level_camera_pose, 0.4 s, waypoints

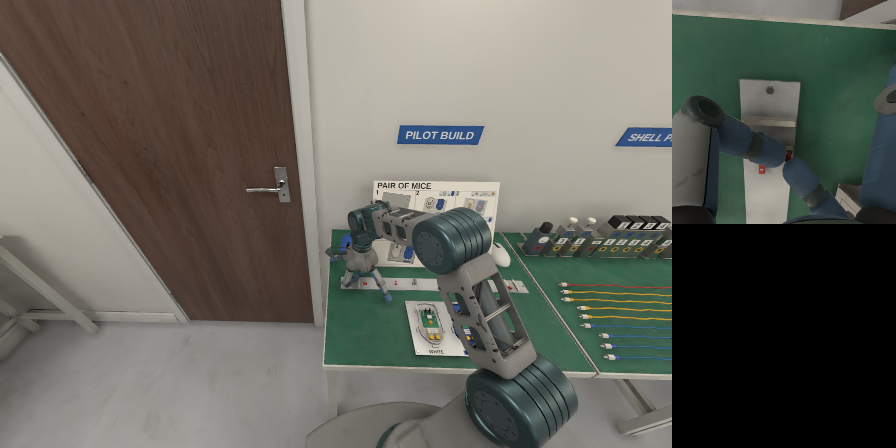R 76 703 542, 0 100 0, 68 0 73, 4, tips 0 -11 128, 121 0 141, 0 12 128, -120 0 141. Base. Camera 706, 0 64 76, 100 0 0
R519676385500600500568500573004t500500500i500500500m500500500r500500500 B500500500

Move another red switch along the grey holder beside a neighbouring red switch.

R519676385500600500567500574010t500496500m500504500r501500501
